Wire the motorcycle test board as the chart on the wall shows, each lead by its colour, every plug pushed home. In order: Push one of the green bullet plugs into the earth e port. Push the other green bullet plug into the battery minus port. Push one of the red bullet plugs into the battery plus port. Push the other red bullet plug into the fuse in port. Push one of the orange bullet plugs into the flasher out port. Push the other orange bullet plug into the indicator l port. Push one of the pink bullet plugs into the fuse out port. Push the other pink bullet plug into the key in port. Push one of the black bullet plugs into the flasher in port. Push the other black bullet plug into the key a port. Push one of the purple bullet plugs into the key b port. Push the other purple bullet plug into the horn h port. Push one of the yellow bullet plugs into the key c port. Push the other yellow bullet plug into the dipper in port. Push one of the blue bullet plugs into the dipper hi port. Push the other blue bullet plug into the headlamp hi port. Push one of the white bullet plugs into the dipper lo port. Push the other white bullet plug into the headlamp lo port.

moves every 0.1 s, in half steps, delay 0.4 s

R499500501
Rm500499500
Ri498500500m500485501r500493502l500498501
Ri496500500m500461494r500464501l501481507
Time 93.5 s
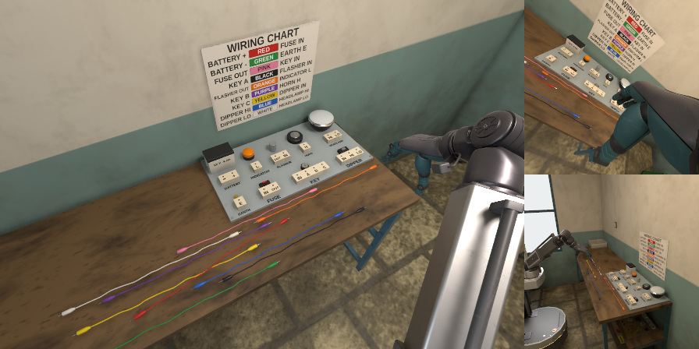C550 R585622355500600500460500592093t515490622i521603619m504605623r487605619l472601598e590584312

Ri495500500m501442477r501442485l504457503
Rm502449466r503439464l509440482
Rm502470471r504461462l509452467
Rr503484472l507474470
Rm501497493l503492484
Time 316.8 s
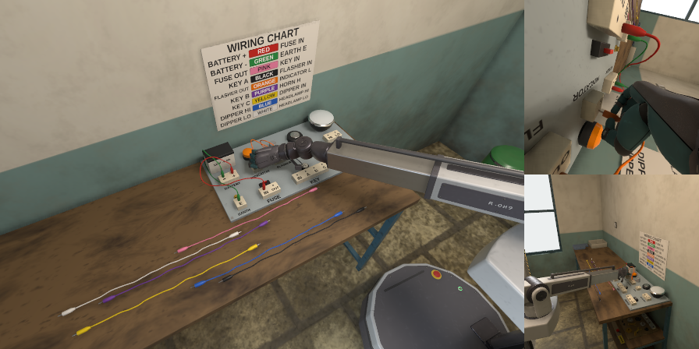C550 R487693437439545565427498432000t518536604i519558604m507533577r492530570l483531562e558662412

R501500499506500500500m500499496r500500496l501500498
R501500499504500499500t501506497i501494496r500499496l501500497
Rm500499496r500499496l501500497
Ri501494497m500499496r500500496l501500497
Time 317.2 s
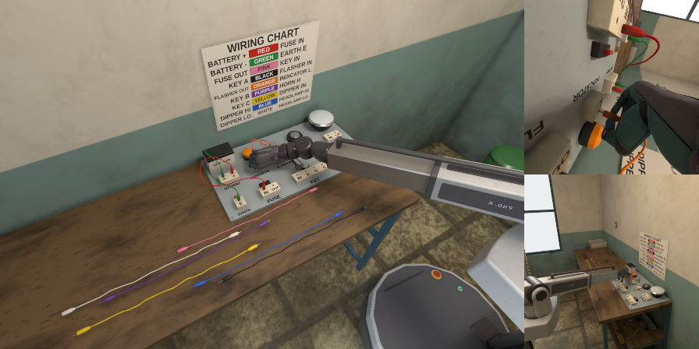C550 R487693437439546565427499432000t518536604i519558604m507534578r492530570l482531562e558662412

hold
R503500503
hold
R501502501
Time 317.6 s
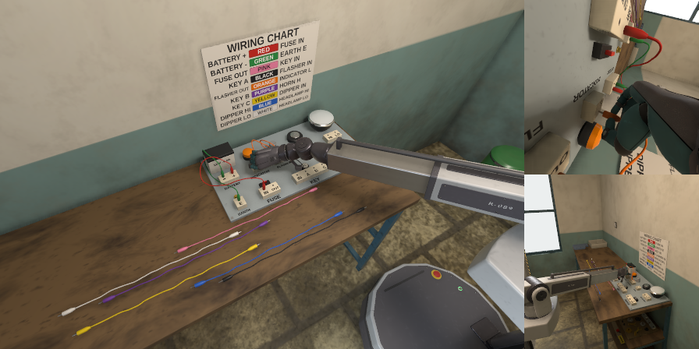C550 R487693437439544566427501432000t518536604i519557603m507533573r492529566l483531559e558662411

hold
R501504501m500500499r499500498
R501506501t501508496i502493496
R500506503t501509495i502492495
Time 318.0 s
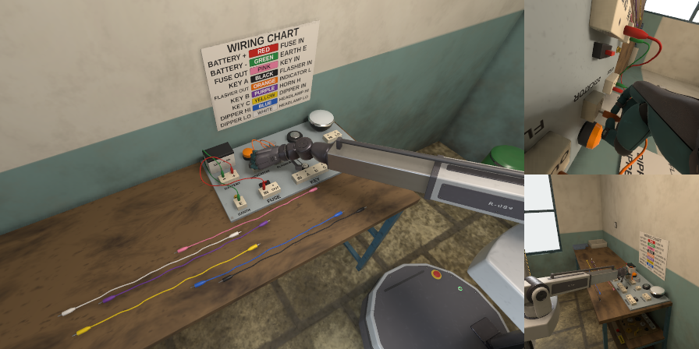C550 R488693437439544566427501432000t518536604i519557604m507532571r493529564l483531557e558662411

R500506503t501510494i502490494
Rt501511493i501489493
Rt502512493
Ri500489493
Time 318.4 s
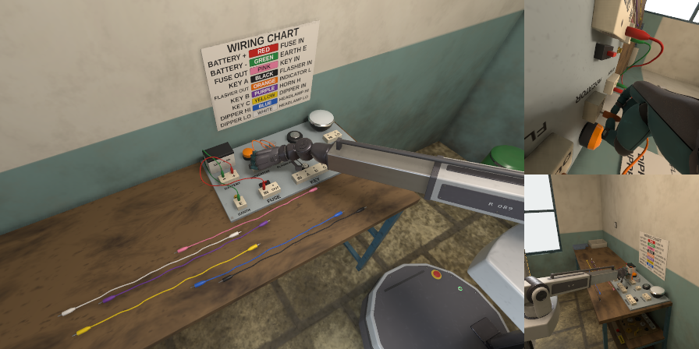C550 R488693437439544566427501432000t518536604i519557604m507532570r492529564l483531557e558662411

hold
Rt503515491i501487491
Rt504523484i503480485m500500501r500500499l501500501
Rt505525480i505478481
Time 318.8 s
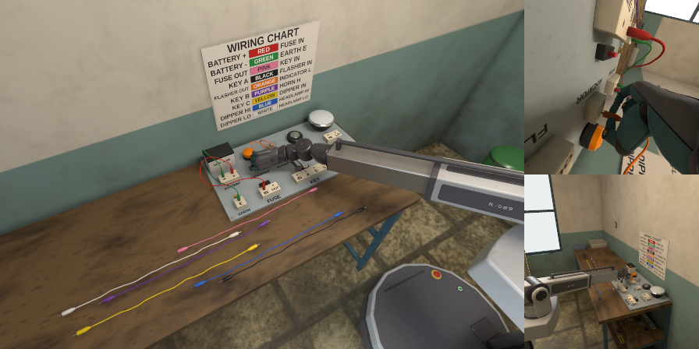C550 R487694437439544566427501432000t517537604i522557603m507532570r492529564l483531557e557663411

Rt505526479
Rm500501499
R500506503
R500510503
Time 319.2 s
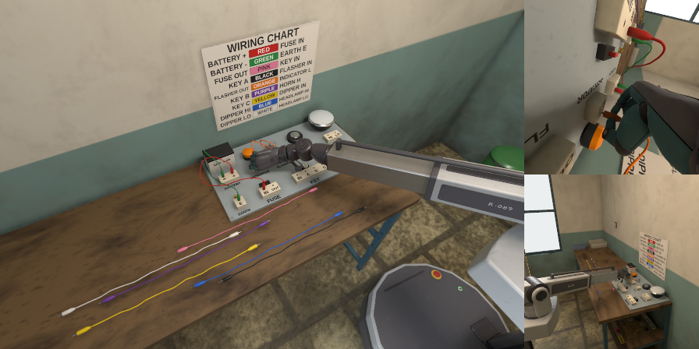C550 R487694437439544566427501432000t517537604i519556602m507532570r492529564l483531557e558663411

R501514504
R500516506
R499518507
R500518506
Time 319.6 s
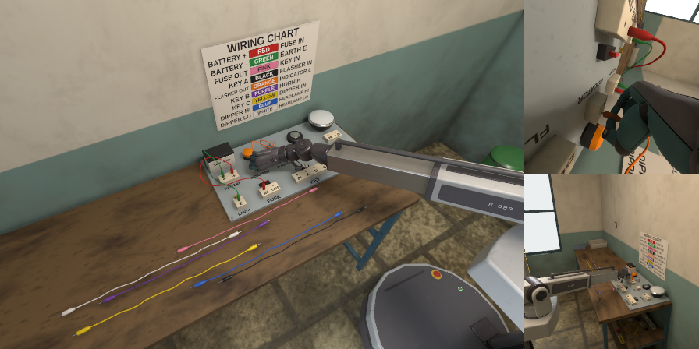C550 R487694437439544566427501432000t517537604i519556602m507533570r492529564l483530557e557663411

hold
R499516504
R499516504
hold
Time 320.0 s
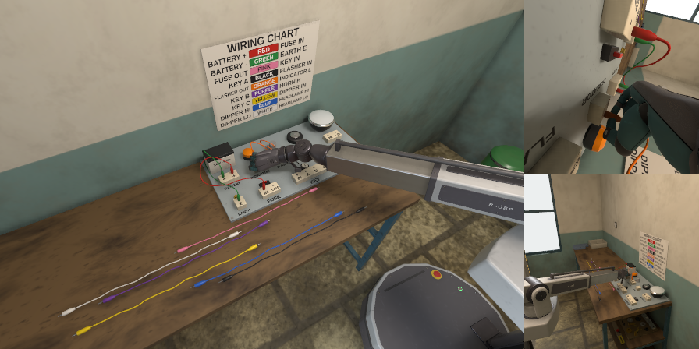C550 R487696437439545566427500432000t516538604i519556602m507533570r492529564l483530557e557665411

hold
R500508503t506522483i505481485m500500499l500501500
R501500501t505518487i504484489r499500498l500501499
R500498500497498497500t504514491i502488493m500499499
R500498503491500492500t503509494i501492496l501500499
R500494503489500489500t503508495i501493496r500500499l501500500
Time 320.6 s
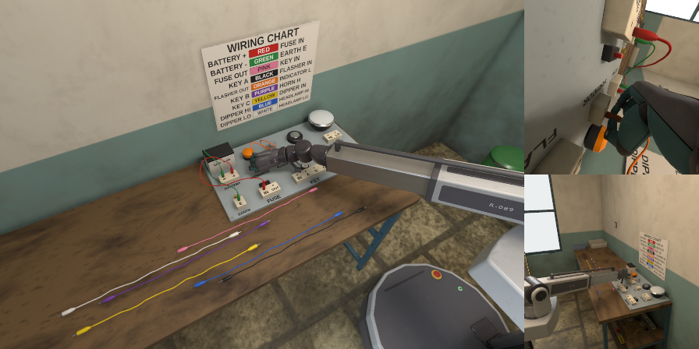C550 R487696437440545566426500432000t515538604i519556602m507533570r492529564l483530557e557665411

R500492503487500487500t502506496i501494497l501500501
Rt501505497i501495498m500501501
Rl501500502
Rt501504497m500501502r500500501l501500502
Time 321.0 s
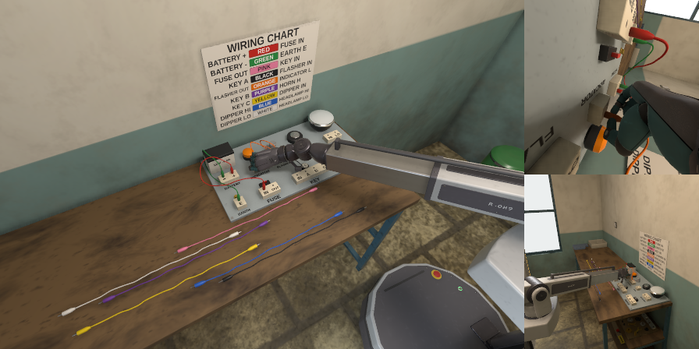C550 R487696437441549564427501432000t516537604i519557603m507532569r492529563l482531556e556663412

Ri501496498m500500503r500501501l501500503
Rt500503498i500497498
Rt500501499i500499499m500500499r500500499l501500500
R501496501499500499500t499500500i500501500l500500498
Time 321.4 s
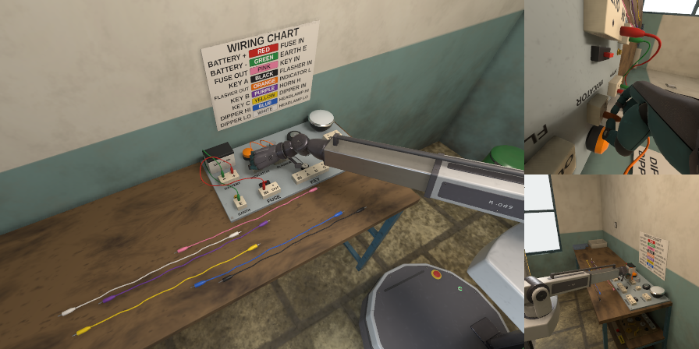C550 R487696437444556561427501432000t517536605i519557604m507533570r492529563l483531556e555660413

Rt499499500
hold
Rt500499499i500501500
Rt500497499i499503500
Rt500494500i499507501m500500505r499500503l500500502
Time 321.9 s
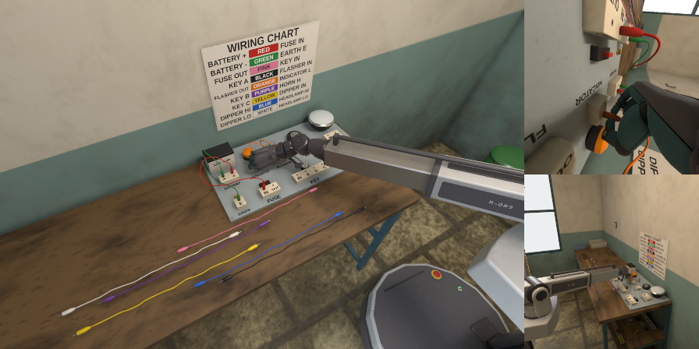C550 R487695437444556561427501432000t517536606i519558604m507533571r492529564l483531557e555659414

Rt501496500i499505501m499502509r499500507l500500508
Rt501499499m499501506r499500505l500501511
R503500500m499501508r500502510l500500506
R511494491i500499500m500501506l501500505
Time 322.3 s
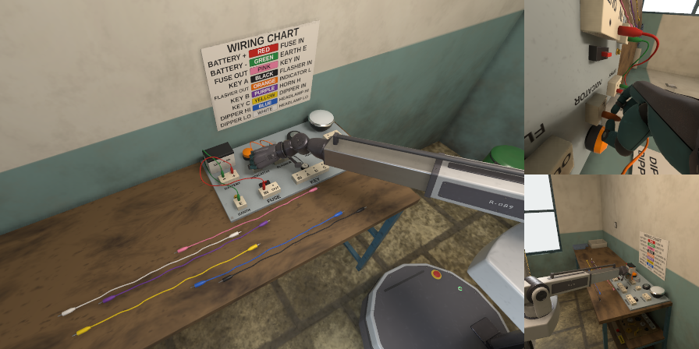C550 R487695437444556561427501432000t517534605i519560604m507533570r493529563l482531556e555659414

R518482482499500499500m500501506r500502506l500501505
R525458474493500496500m500501503l500501505
R528436472490500493500m500501503
R521426479491500492500m500501503l500501502
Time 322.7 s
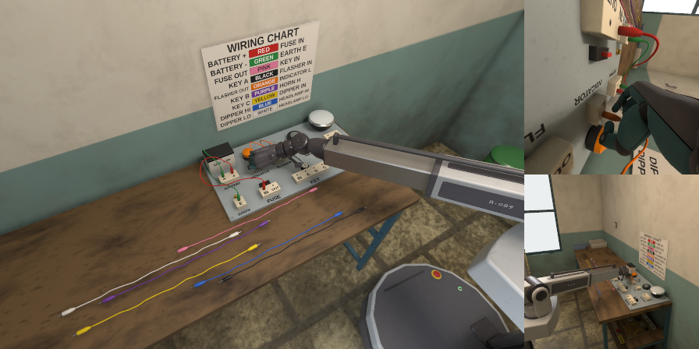C550 R487695437444556561427501432004t518530604i518565605m506534578r492529572l482531564e555659414

R513432490491500492500
R506458497m500501502
hold
hold
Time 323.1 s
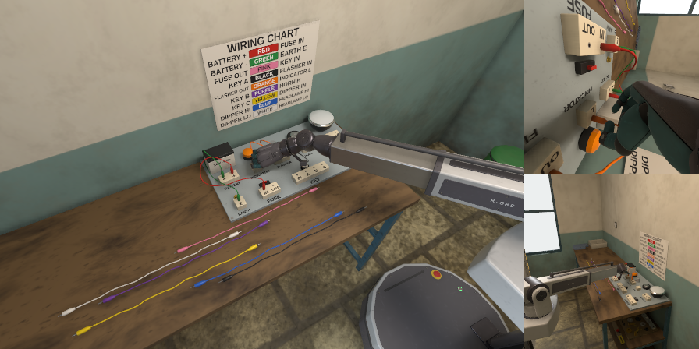C550 R492687432446560559427501432004t518531604i518564605m506535584r492531578l482532570e559650410

hold
hold
R511496500493512496500
R524494496487526490500
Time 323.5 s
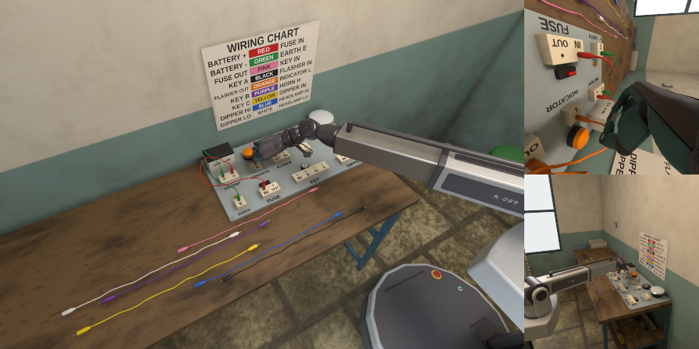C550 R494678430448564556427501432004t518531604i518564605m507536587r492531578l482532570e560641409

R534492494480536486500
R538492493476542484500
R541490493475546486500
R542492491473546487500
R544492493470546490500
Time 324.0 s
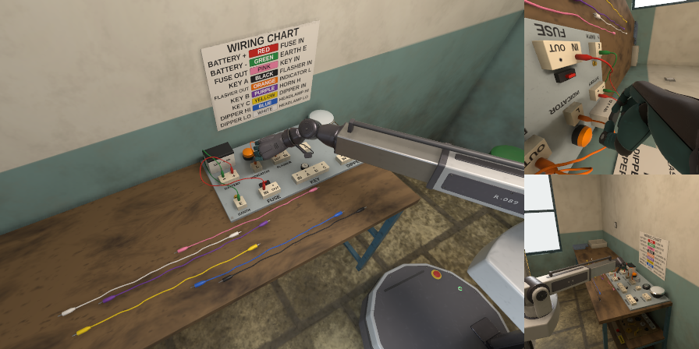C550 R495678430453567557423500436004t518531604i518564605m507536587r492531578l482532570e560639407

R544492493470546493500
R547494493470546496500
R548496491469546497500
R551496491469546500500
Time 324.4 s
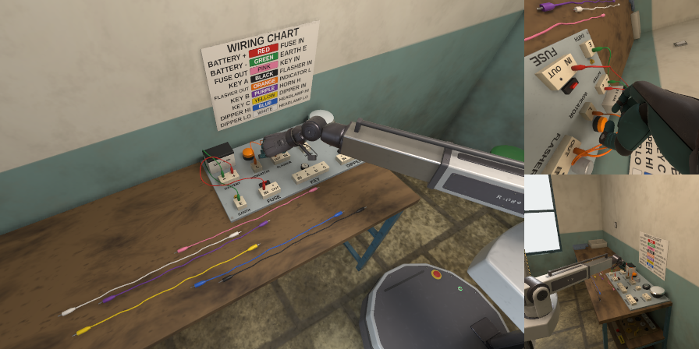C550 R506677427482582554406501467004t518531604i518564605m507536587r492531578l482532570e562633400

R551498491469544503500
R552500490470544504500
R554502489470546507500
R557508489470546510500
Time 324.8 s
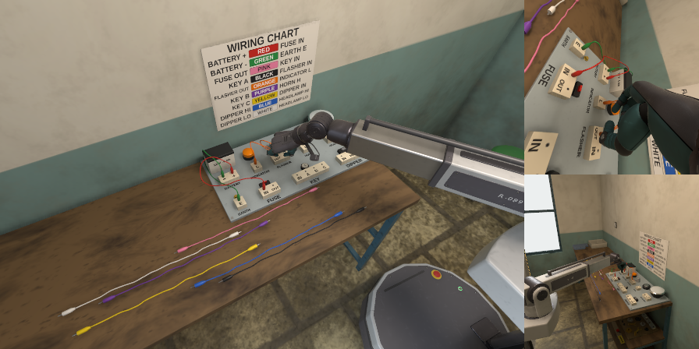C550 R516676424500593537400500500004t518531604i518564605m507536587r492531578l482532570e566628397

R559516489472546511500
R562524489475544514500
R564530487475544517500
R564540487476544518500
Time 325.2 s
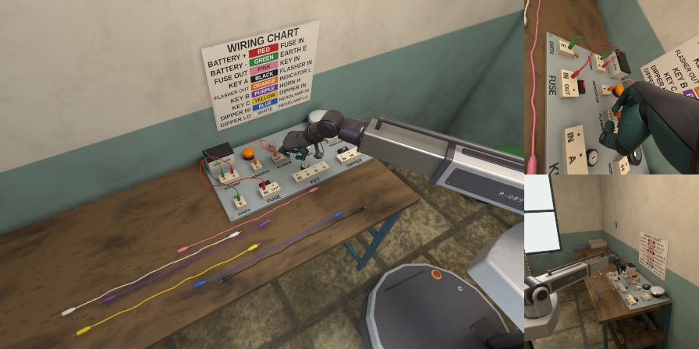C550 R528676421505599514406500533004t518531604i518564605m507536587r492531578l482532570e574626396

R564550487479544521500
R562562486482542521500
R558568487484538518500
R544564490489528514500
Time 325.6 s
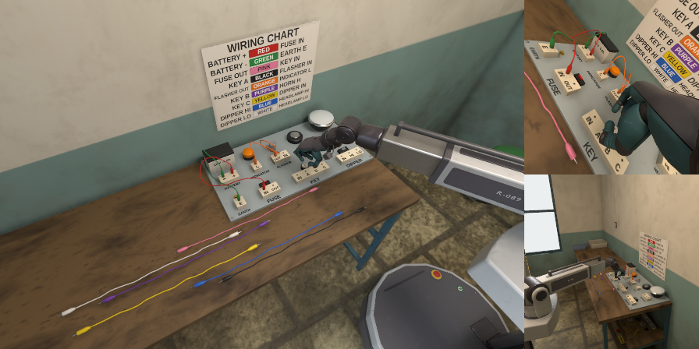C550 R539680418497600496419500559004t518531604i518564605m507536587r492531578l482532570e588631393

R531554494493518510500
R517534497497510506500
R507516501
R503506503
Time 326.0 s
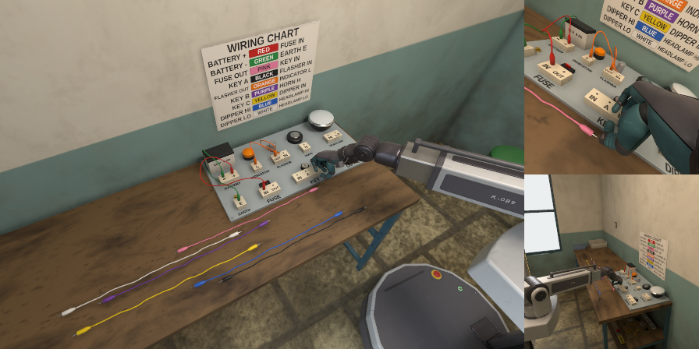C550 R551692414478596485442500582004t518531604i518564605m507536587r492531578l482532570e603643386

hold
hold
R484504490
R469510480499502499500
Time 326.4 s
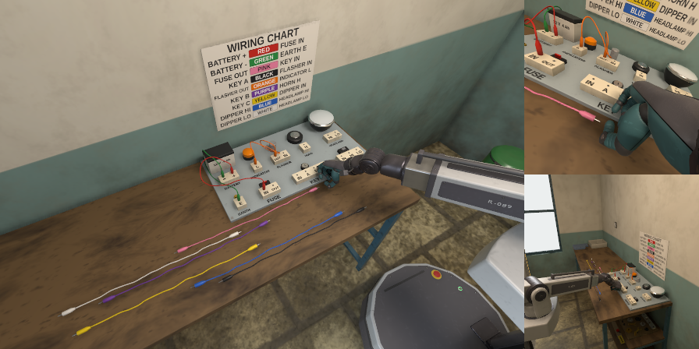C550 R556702412469594484453500588004t518531604i518564605m507536587r492531578l482532570e608651384

R466516480
R475522486500500500500
R486524492
R497520497
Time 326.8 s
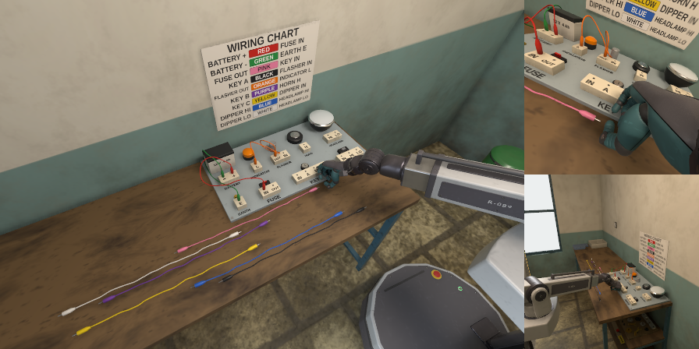C550 R555702412470594484453500588004t518531604i518564605m507536587r492531578l482532570e607651383

R504524496i500501500
R506526492
R508524486
R510512484
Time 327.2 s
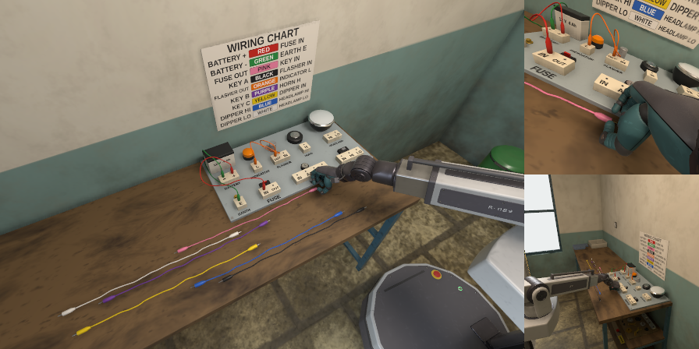C550 R550706408470594485453499588004t518531604i518564605m507536587r492531578l482532570e601654380

R511510480
R513510479m500500499
R513506479
R514502483
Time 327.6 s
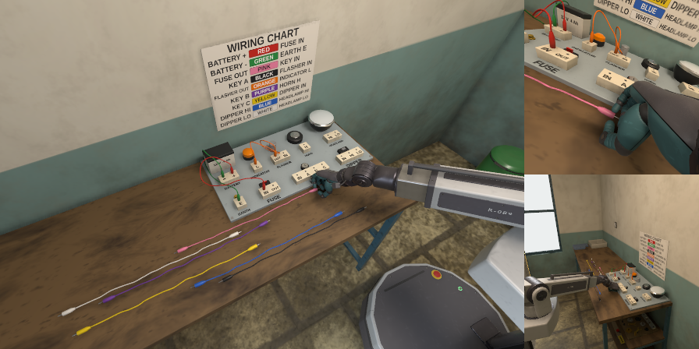C550 R550709406469594486453498588004t518531604i518563604m507536587r492531578l482532570e603657378

R514484494i499500501
R517464506t499499501
R524456513t500500501
R528464514
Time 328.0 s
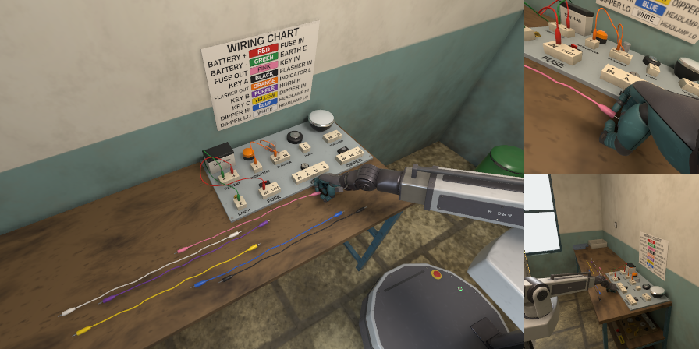C550 R553710401470594485453499588003t518532603i518565604m506536587r492531578l482532570e605657375

R521476510
R513488507
hold
hold
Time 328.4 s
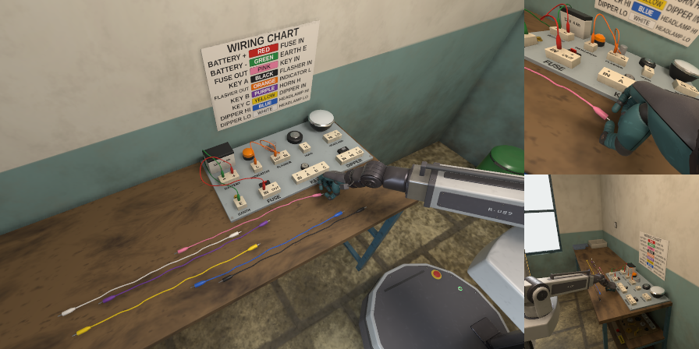C550 R557704401470594484453500588004t517531604i518565605m506536587r492531578l482532570e608652374

hold
hold
hold
hold
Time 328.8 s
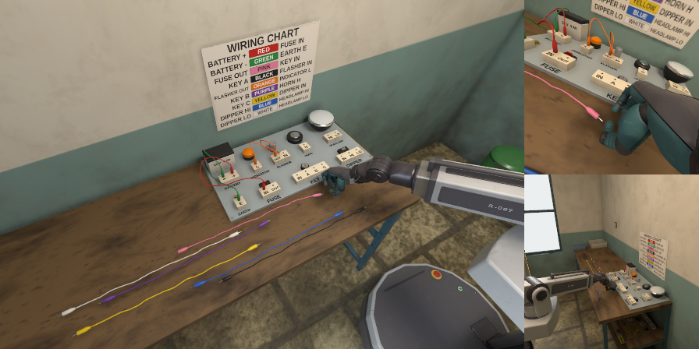C550 R559701402470594484453500588004t518531604i518565605m506536587r492531578l482532570e611649375

hold
R500488503501486496500
R500474503503470492500
R499462504507458490500
R499458504508452489500
R499462504510448487500
R497468503511448486500
R496478501514448486500
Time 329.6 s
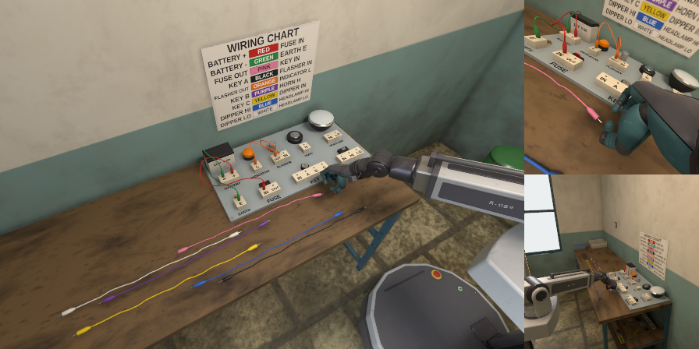C550 R560698402475595482444501583004t518531604i518565605m506536587r492531578l482532570e611646377

R494488503518448487500
R493494501520448489500
R492498500521450490500
R492500500523450491500
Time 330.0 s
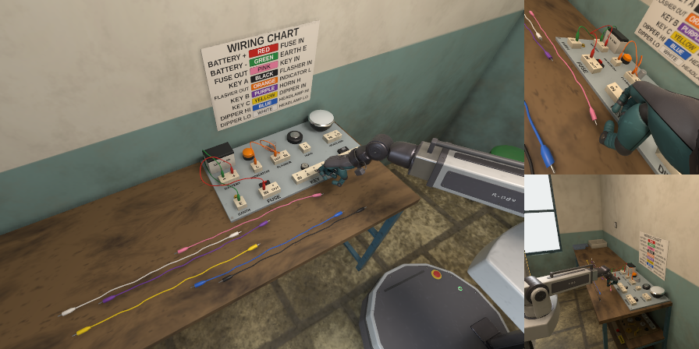C550 R559689403493599484415502553004t518531604i518565605m506536587r492531578l482532570e609638384

R493500499523450491500
R493498499524450496500
R493498501524450499500
R493498501523448500500
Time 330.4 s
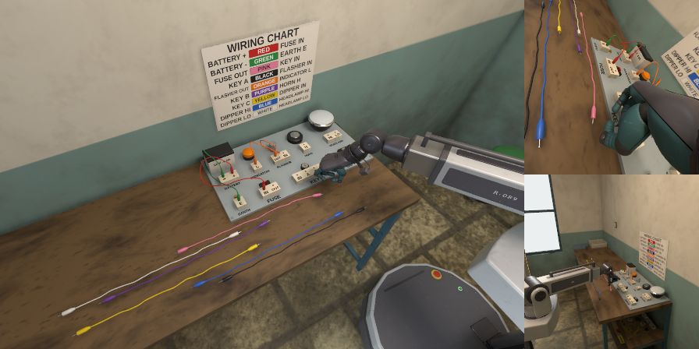C550 R558688403504600497403504523004t518531604i518565605m506536587r492531578l482532570e605635387

R492500500523448503500
R492500497521448504500
R492500497517448503500
R490500499513446501500
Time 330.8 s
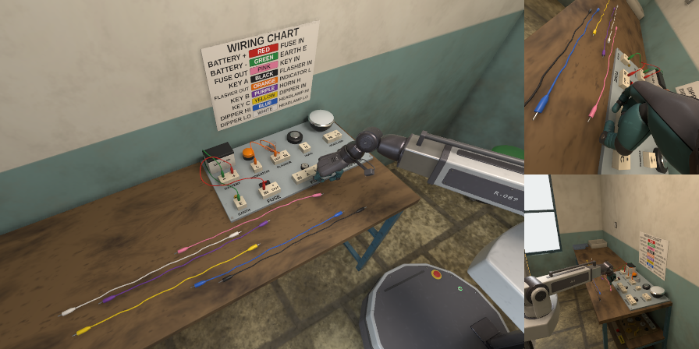C550 R556688403504598520402508482004t518531604i518565605m506536587r492531578l482532570e601635388

R489500500511444500500
R487500499507444499500
R487500499504446496500
R486500497501448493500
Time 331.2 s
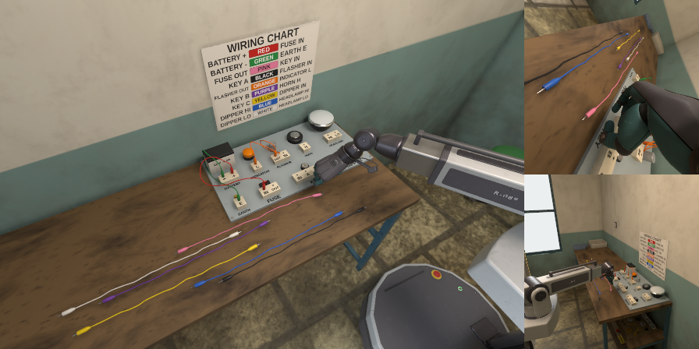C550 R554688402492594533416511447004t518531604i518565605m506536587r492531578l482532570e600635389

R487500496501448490500
R489500497499452482500
R487502499497458475500
R489504500496464467500
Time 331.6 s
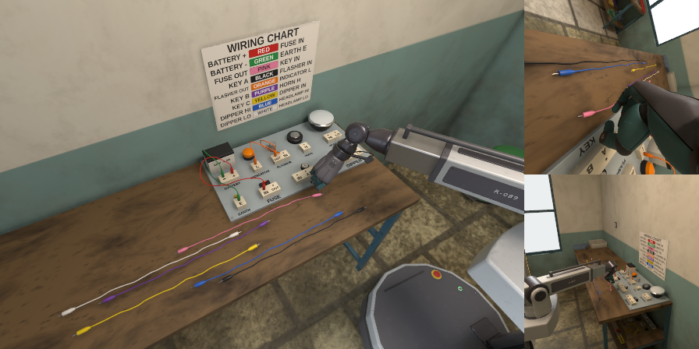C550 R550688402480592532444516419004t518531604i518565605m506536587r492531578l482532570e594635395

R490506499499468462500
R490508499501472459500
R489514497504474459500
R487530496506474460500
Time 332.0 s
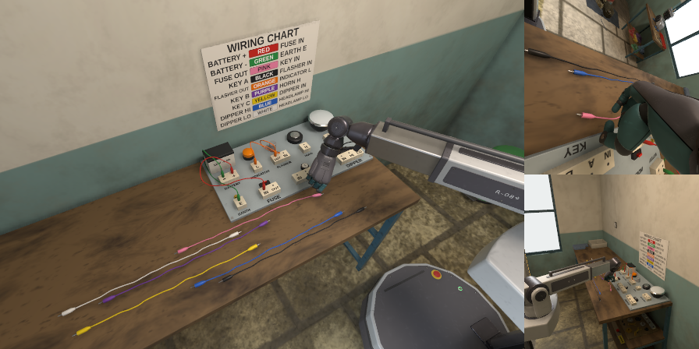C550 R548688400483596525478521405004t518531604i518565605m506536587r492531578l482532570e581633401

R484546496508478460500
R486556497508484466500
R486554497507490476500
R493536499504494487500
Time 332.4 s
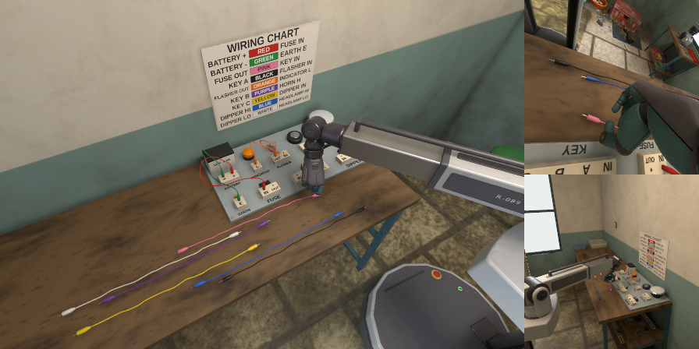C550 R546690400504597524502524403004t518531604i518565605m506536587r492531578l482532570e562634402

R497516500503498494500
R501506501
R501502501500500500500
hold
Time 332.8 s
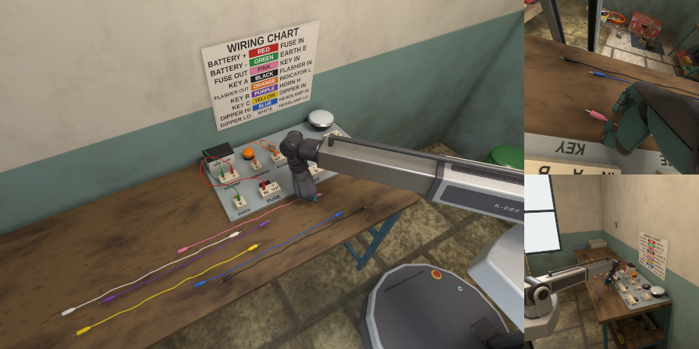C550 R544702399524592531521526406004t518531604i518565605m506536587r492531578l482532570e545646399

hold
R500470503497498506500
R501440501494496514500
R506432503490496527500
R508438506486498537500
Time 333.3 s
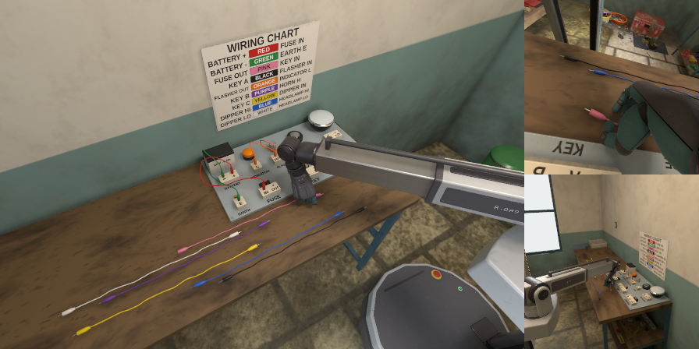C550 R544703399526591532522527406004t518531604i518565605m506536587r492531578l482532570e543649398

R513458507482500544500
R516478510483502548500
R517490511485508547500
R517496511486516545500
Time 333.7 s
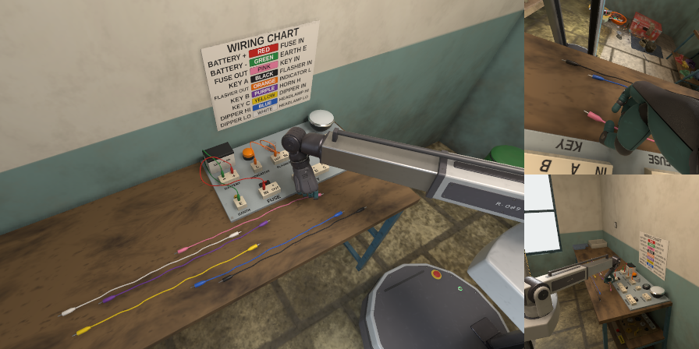C550 R543694399515594529522526406004t518531604i518565605m506536587r492531578l482532570e549639399

R517498511489528537500
R517498511492540525500
R516500510494550514500
R514500508494554506500
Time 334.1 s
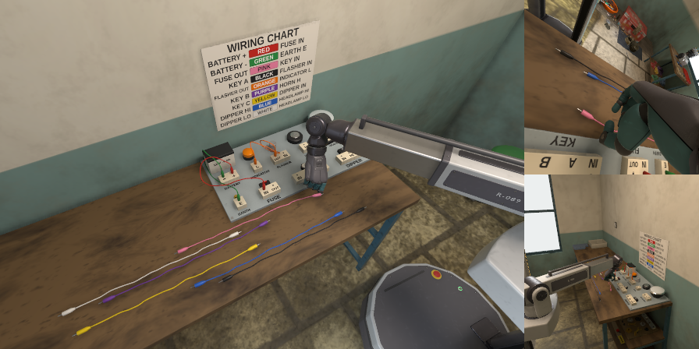C550 R545688400483597518512520403004t518531604i518565605m506536587r492531578l482532570e568632404

R513500510493556501500
R513500510494556500500
R511500508494556500500
R510500507492554497500
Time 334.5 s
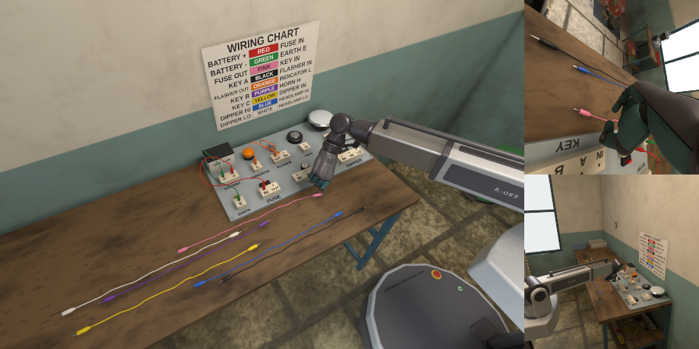C550 R547687402468593518486514402004t518531604i518565605m506536587r492531578l482532570e585635405

R508500506489554494500
R507500504487554493500
R507500504486554492500
R506500506484554493500
